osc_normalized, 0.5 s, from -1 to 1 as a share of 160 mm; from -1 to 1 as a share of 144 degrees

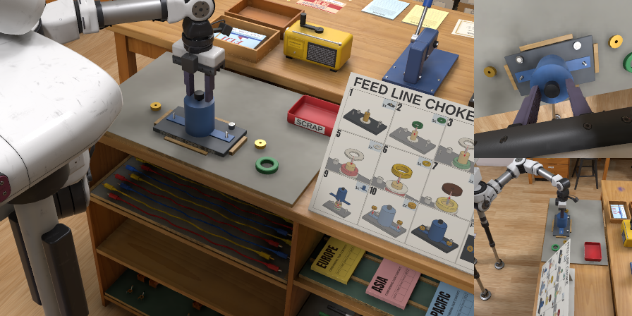R 739 98 129, 0 0 -100, 10 -99 1, 41. Base. Camera -223 -704 929, 64 46 -62, 59 -80 2

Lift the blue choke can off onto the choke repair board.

[0.000, -0.001, 0.087, 0.000, 0.000, 0.000, 0.81, 0.000, 0.000, 0.000]
